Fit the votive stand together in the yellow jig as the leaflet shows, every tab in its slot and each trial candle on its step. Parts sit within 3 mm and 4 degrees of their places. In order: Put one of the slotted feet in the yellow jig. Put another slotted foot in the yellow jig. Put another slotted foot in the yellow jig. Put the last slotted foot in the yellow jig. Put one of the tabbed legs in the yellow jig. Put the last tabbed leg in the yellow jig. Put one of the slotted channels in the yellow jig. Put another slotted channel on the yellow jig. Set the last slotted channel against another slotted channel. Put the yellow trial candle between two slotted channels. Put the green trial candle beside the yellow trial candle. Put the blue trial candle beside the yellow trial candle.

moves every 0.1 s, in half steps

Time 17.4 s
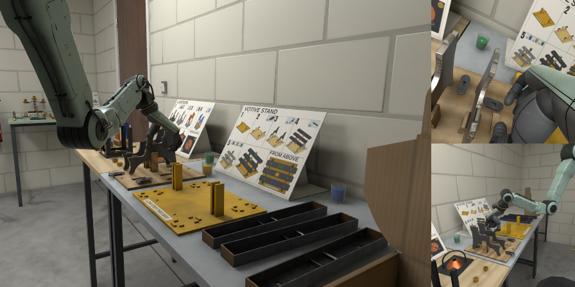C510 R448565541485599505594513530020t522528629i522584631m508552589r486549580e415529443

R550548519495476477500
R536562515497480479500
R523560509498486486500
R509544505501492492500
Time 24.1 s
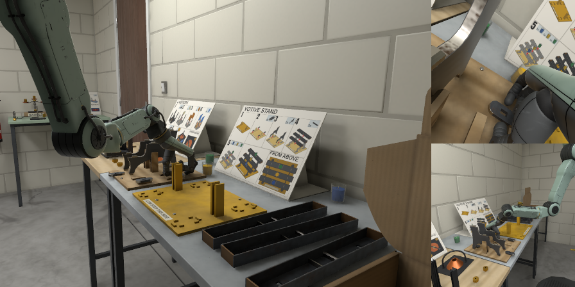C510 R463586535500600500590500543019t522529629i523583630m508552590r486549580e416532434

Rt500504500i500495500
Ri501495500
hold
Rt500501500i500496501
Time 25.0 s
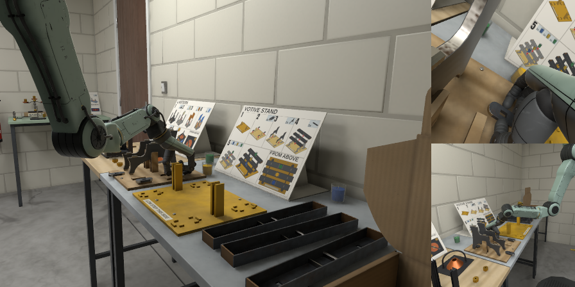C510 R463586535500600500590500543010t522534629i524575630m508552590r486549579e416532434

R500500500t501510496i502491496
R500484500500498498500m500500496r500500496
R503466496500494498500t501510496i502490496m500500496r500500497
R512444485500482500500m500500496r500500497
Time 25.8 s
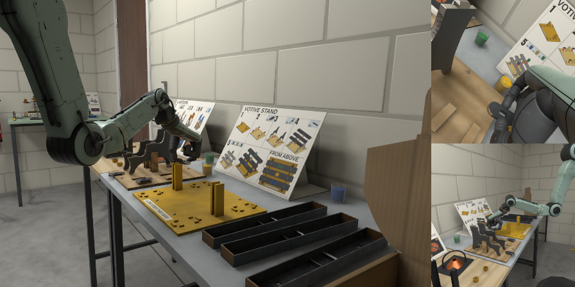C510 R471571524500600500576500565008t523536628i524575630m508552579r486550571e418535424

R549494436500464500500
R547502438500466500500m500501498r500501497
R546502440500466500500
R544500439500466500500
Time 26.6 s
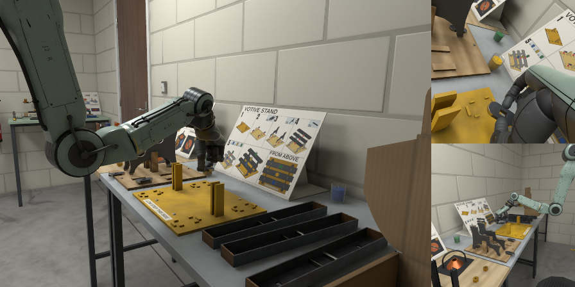C510 R491571497500600500530500595009t523536628i524575630m508554576r486552568e423537413

R542496441500466500500
R542492441498464500500
R542492441498464500500
R542490441498466502500
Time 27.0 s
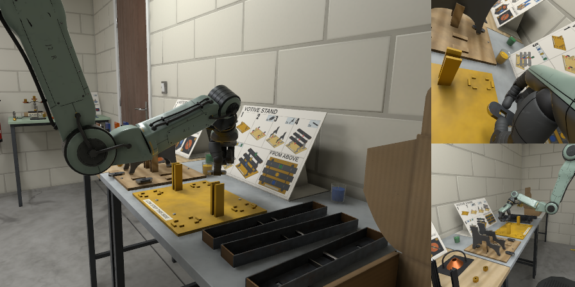C510 R500569484501600501503499600009t523536628i524575630m508554576r486552568e431535413

R542490439498466502500
R543492437498464500500
R543498435498464500500
R545510435496466501500
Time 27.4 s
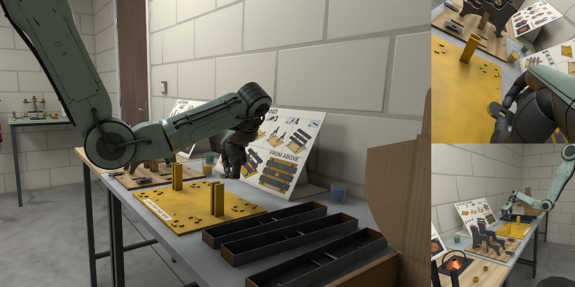C510 R509568469500600501476499597009t523536628i524575630m508554576r486552568e443532413

R543526437496466501500
R533548450498468500500
R523560467498470500500
R510552483498478500500
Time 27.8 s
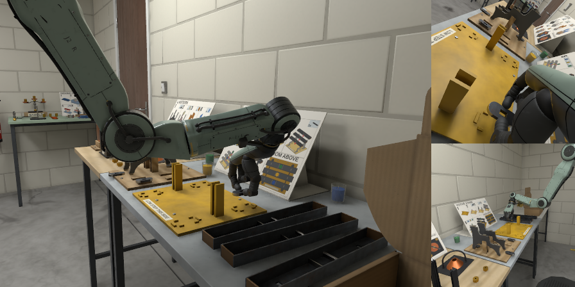C510 R516578458499600501452499588009t523536628i524575630m508554576r486552568e453527412

R505534495498488500500
R500516500498494498500
R500504500
hold
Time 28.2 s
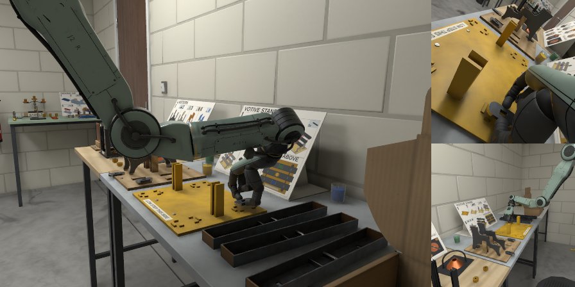C510 R517583457500600500447500585009t523536628i524575630m508554576r486552568e455526413

hold
hold
R501504504
R503508506500502500500
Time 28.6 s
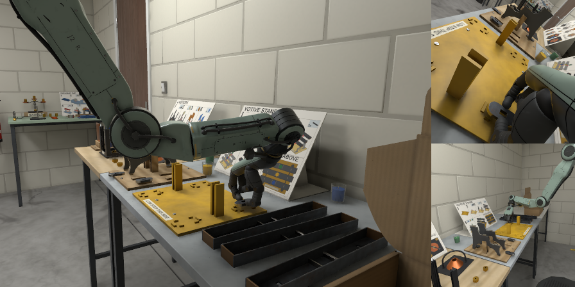C510 R517583458500600500447500585009t523536628i524575630m508554576r486552568e455526413

R501510504
R500512502
R500512500
R500510500
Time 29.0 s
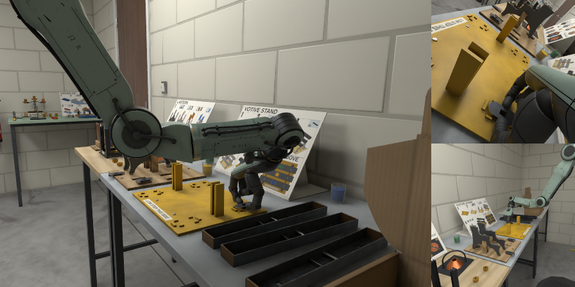C510 R518586458500600500448500585009t523536628i524575630m508554576r486552568e455526413

R500506500
hold
hold
Rt501505499i501495498
R500498500t501500500i500499500
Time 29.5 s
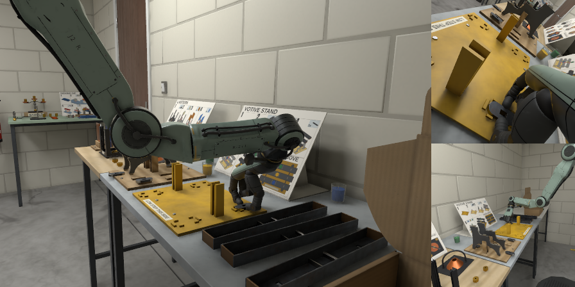C510 R518586458500600500448500585009t523536629i524575630m508554576r486552568e455526413

Rt500499500i500501500
R500498500
R500496500t500499500i500501500
R500492500t500498500i500501500
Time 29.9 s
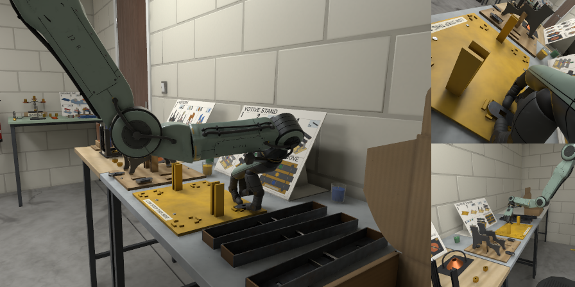C510 R518586458500600500448500585011t523535629i524576631m508554576r486552568e455526413

R498478500t500495500i500505499m500500501r500500501
R498460502t500492501i499509500m500499506r500498505
R490450513t499490501i498511500m500498509r500497508
R478448527t497489506i497512504m500498509r500497508
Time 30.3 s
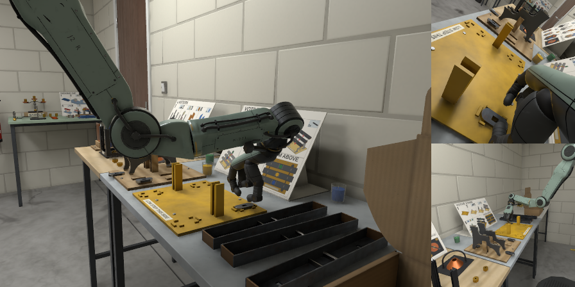C510 R517578459501600500448500585023t523527630i523584631m508553581r486550572e454526413

R459462551497500504500t495489511i497510509m500500507r500499506
R442480573495502505500t497490515i498508513r500500504
R435494582495502507500t499490513i499506514m500500503
R435500582495502507500t503494508r500500502
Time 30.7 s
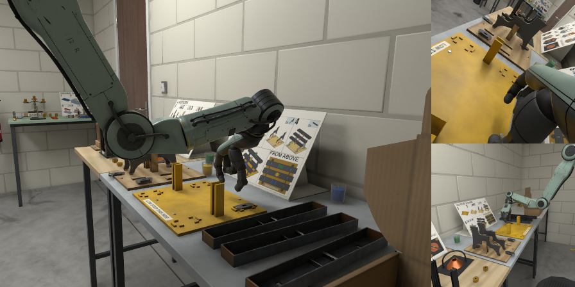C510 R505572474497600497449502586043t519513645i520597645m508553588r486549579e449528418

R437500582493502507500t502497503i500504505
R437500582493504509500t502500501i499504502
R437500582495504509500t501500501
R436500584495504509500
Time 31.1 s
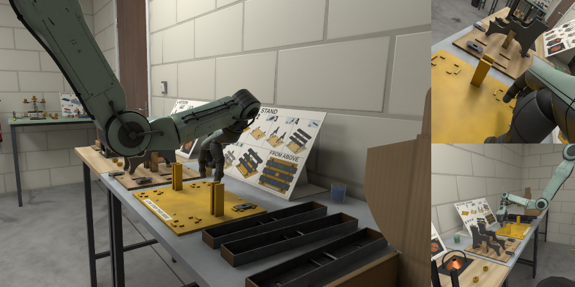C510 R490572492491599491451504587048t522510649i519602650m508552589r486549580e445528426

R438498585495504509500t498499500
R440498585495504509500
R438498585495504509500
R440498587495504509500
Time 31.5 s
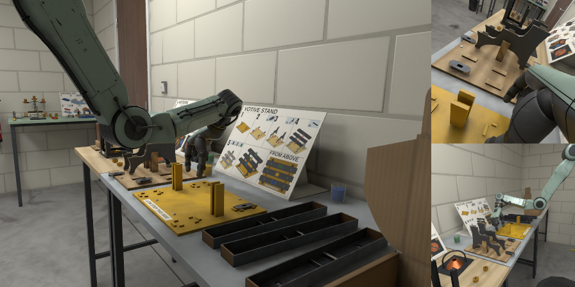C510 R476572511484598485453506588049t520509649i519603650m508552589r486549580e443526435

R440500585495504507500
R445502582495504507500
R457508563497504506500
R472512541
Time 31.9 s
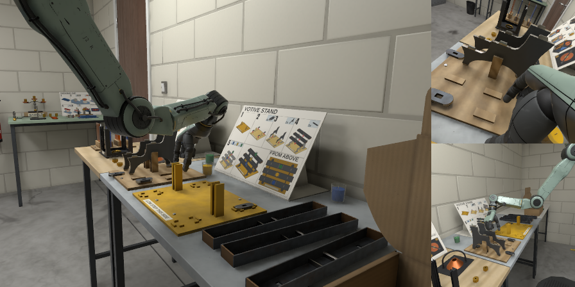C510 R464573528479596481454508589049t520509649i519603650m508552589r486549580e443521446

R487510519502502502500
hold
hold
hold
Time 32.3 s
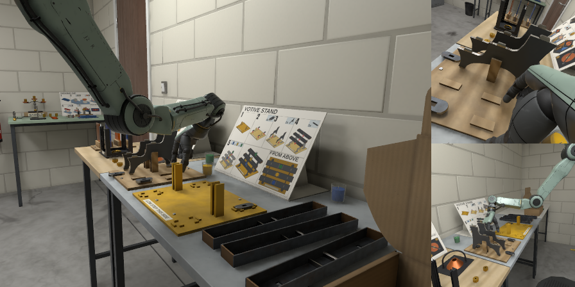C510 R462574530477596481455507589049t520509649i519603650m508552589r486549580e442520447

R500500500
B504500500
B515500500
B527500500
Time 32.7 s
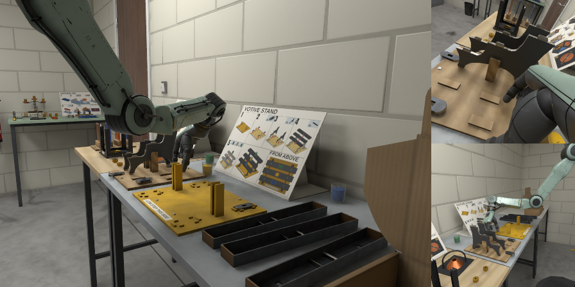C510 R464574531478596482455507589049t520509649i519603650m508552589r486549580e445521448

B534500500
B531500500
B519500500
hold
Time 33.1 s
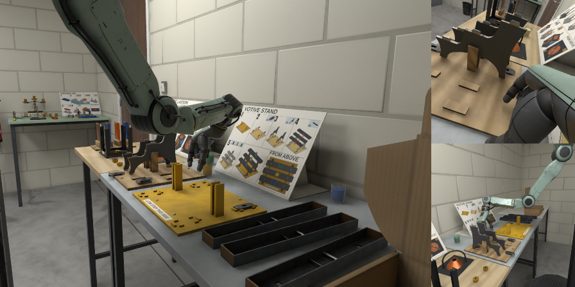C510 R478575537477595481455507589049t520509649i519603650m508552589r486549580e456520453

hold
hold
hold
hold
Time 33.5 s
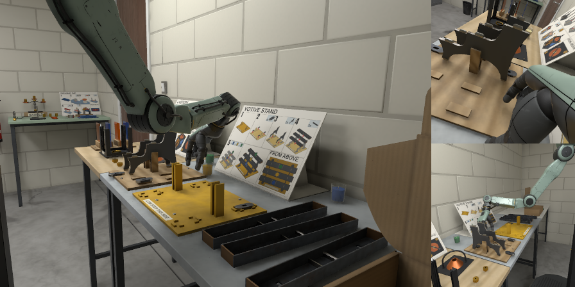C510 R476574536478596482455507589049t520509649i519603650m508552589r486549580e456521453

hold
hold
hold
hold
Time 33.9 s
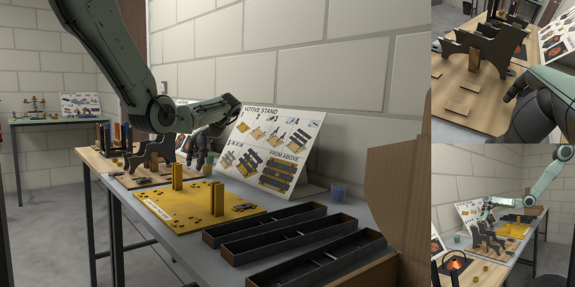C510 R476574536477596482455507589049t520509649i519603650m508552589r486549580e456521453

hold
R509480505502500502500
R517456512503500504500
R535438523509500511500
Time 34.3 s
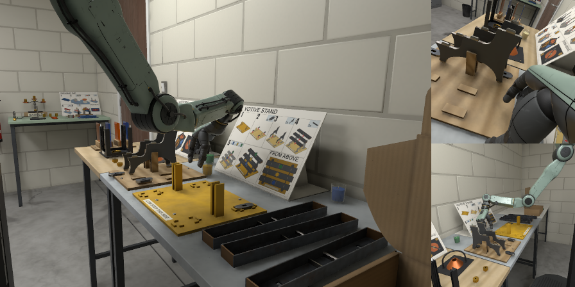C510 R478569537476596483455505589049t520509649i519603650m508552589r486549580e458519454

R550430533516500520500
R548426537523500525500
R530428536525498527500
R499428536525498527500
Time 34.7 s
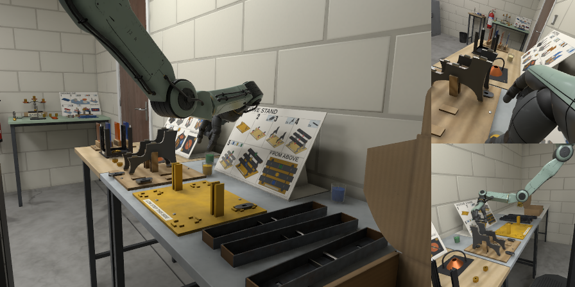C510 R486553546459591497455483588049t520509649i519603650m508552589r486549580e470509459

R469426534523498525500
R443430533517498520500
R427438533510498515500
R419468532497500508500
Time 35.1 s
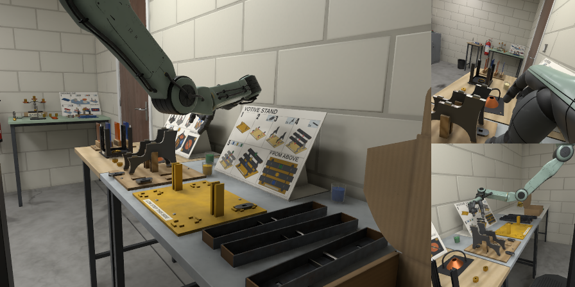C510 R475537554446584508458465584049t520509649i519603650m508552589r486549580e468509461

R417502529484502500500
R432540525475502491500
R453572518472502484500
R470586512473502478500
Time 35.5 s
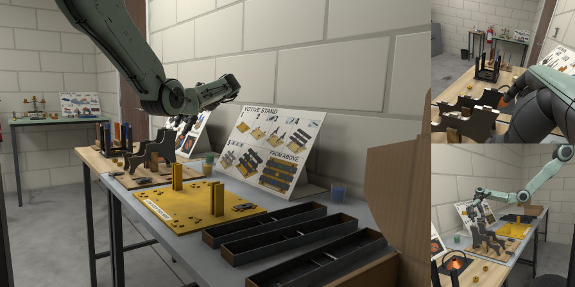C510 R461545559451587494457482589049t520509649i519603650m508552589r486549580e460510466

R481588510475502475500
R487588508479502475500
R491588505485500478500
R496574501490500485500
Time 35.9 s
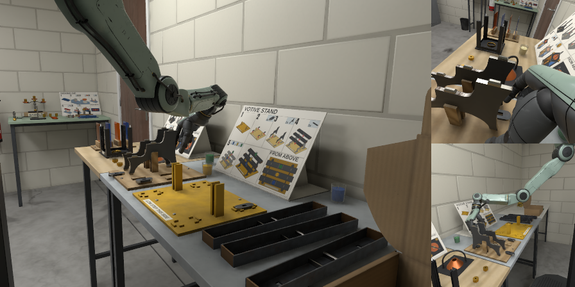C510 R458565560466592478457505590049t520509649i519603650m508552589r486549580e455508471

R498554502
R500528500501500496500
hold
hold
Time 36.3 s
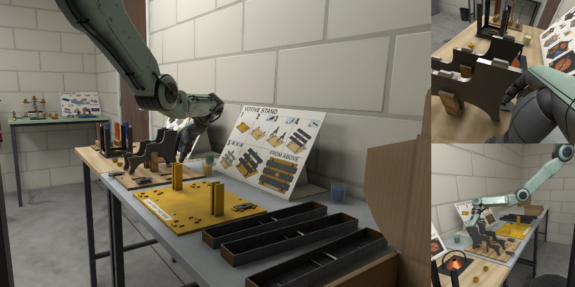C510 R458573560470592476457509590049t520509649i519603650m508552589r486549580e455507472

hold
hold
hold
R498516500
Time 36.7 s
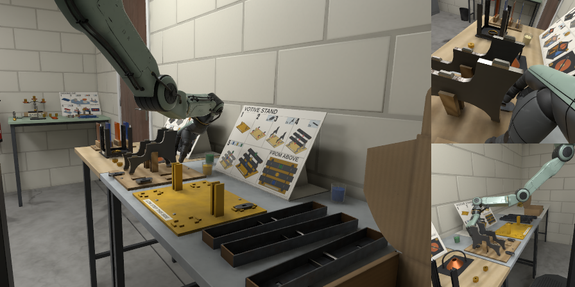C510 R458573560470592477457509590049t520509649i519603650m508552589r486549580e454507472

R494530497
R494528497
R500520498
R516510500503500496500
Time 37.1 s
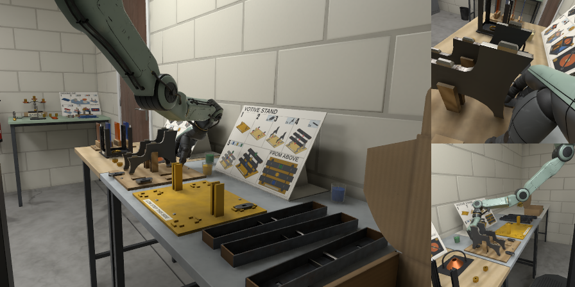C510 R458579560470593477457508590049t520509649i519602650m508552589r486549580e455507472

R530502500503500492500
R534500498506500489500
R534502498506500485500
R530502500506500483500
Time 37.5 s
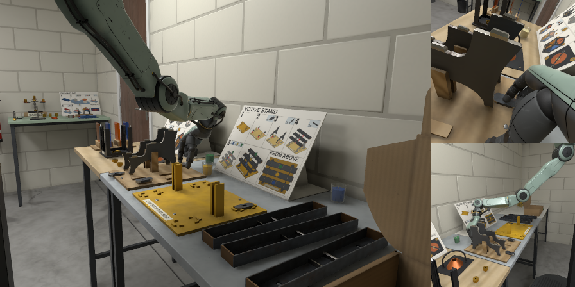C510 R465579560479596481458508590049t520509649i520603650m508552589r486549580e456508471

R526500499506498485500
R518502498504498488500
R512502500503500492500
R506494499
